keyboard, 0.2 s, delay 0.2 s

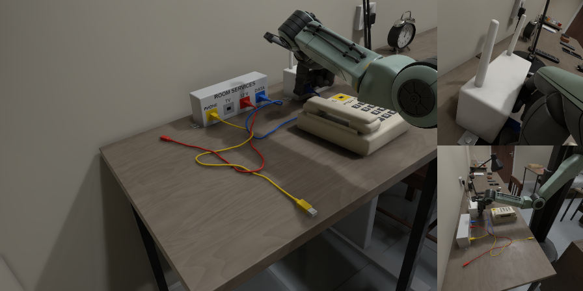R 226 383 909, -10 96 24, 81 -7 59, 16, tips 22 31 129, 23 81 131, 8 52 89, -13 48 79. Base. Camera 1172, -6 51 86, 99 11 0

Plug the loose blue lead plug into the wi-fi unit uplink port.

> a6 r17 s23 k1 q9 j2 x1
